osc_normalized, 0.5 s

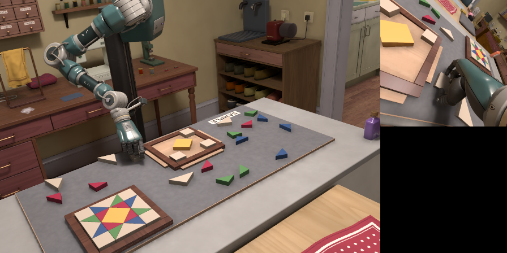R 115 -435 19, 0 0 -100, 68 -73 0, 25, tips 16 19 107, 16 74 108, 6 44 68, -10 40 61, -21 40 55. Base. Camera 631 -1502 664, -25 87 -42, 97 23 -9

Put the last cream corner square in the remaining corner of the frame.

[0.094, 0.120, 0.212, 0.001, -0.001, 0.052, 0.80, 0.000, 0.000, 0.000, 0.000, 0.000, 0.000, 0.000, 0.000, -0.006, 0.000, 0.005, -0.006, -0.002, 0.005, -0.010, 0.000, 0.000, 0.000]
